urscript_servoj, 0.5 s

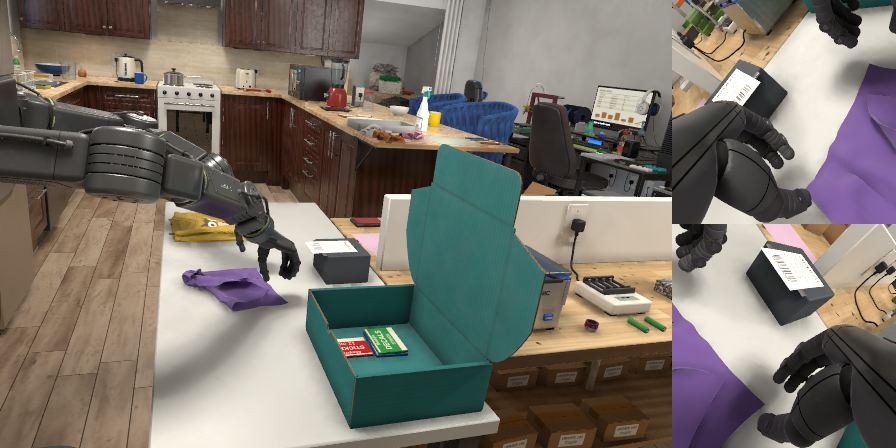R joints 94 24 -115 81 66 -37 51, 627 -51 851, 1 1 -100, 91 42 2, 28, tips 12 19 105, 18 60 105, 4 60 105, -11 60 102, -24 61 92. L joints 77 37 -90 95 48 -57 55, 598 101 852, 2 0 -100, -96 26 -2, 28, tips 13 -19 105, 17 -60 105, 3 -60 105, -11 -61 102, -23 -62 92. Torso joints 674. Base. Camera 432 -1029 1302, 30 90 -31, 96 -28 9
servoj([1.6319, 0.4171, -2.0135, 1.4219, 1.1497, -0.6443, 0.8894]) # right
rq_move(166) # right
set_thumb([0.012, 0.019, 0.105]) # right
set_index([0.018, 0.060, 0.105]) # right
set_middle([0.004, 0.060, 0.105]) # right
set_ring([-0.011, 0.060, 0.102]) # right
set_little([-0.024, 0.061, 0.092]) # right
servoj([1.3376, 0.6404, -1.5791, 1.6519, 0.8307, -0.9927, 0.9533]) # left
rq_move(167) # left
set_thumb([0.013, -0.019, 0.105]) # left
set_index([0.017, -0.060, 0.105]) # left
set_middle([0.003, -0.060, 0.105]) # left
set_ring([-0.011, -0.061, 0.102]) # left
set_little([-0.023, -0.062, 0.092]) # left
set_torso([0.674])
set_base([0.000, 0.000, 0.0000])

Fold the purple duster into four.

servoj([1.5948, 0.3889, -2.0354, 1.4200, 1.0216, -0.6599, 1.0615]) # right
servoj([1.3086, 0.6148, -1.6094, 1.6480, 0.7726, -0.9757, 1.0104]) # left
rq_move(191) # left
set_thumb([0.013, -0.027, 0.103]) # left
set_index([0.017, -0.057, 0.104]) # left
set_middle([0.003, -0.058, 0.105]) # left
set_ring([-0.011, -0.058, 0.102]) # left
set_little([-0.023, -0.061, 0.092]) # left
